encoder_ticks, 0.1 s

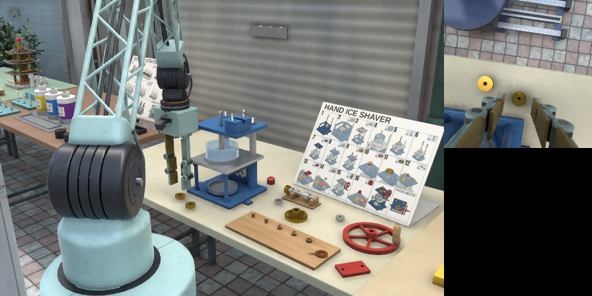R joints 54 36 125 0 20 35, 386 -496 70, 0 1 -100, 100 0 0, 50. Torso joints 31. Base. Camera -679 415 686, 65 -68 -35, -73 -68 -3
2667,2457,3470,2052,2272,2451,50,31,0,0,2048

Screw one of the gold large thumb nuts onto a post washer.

2666,2460,3473,2051,2262,2454,50,31,0,0,2048
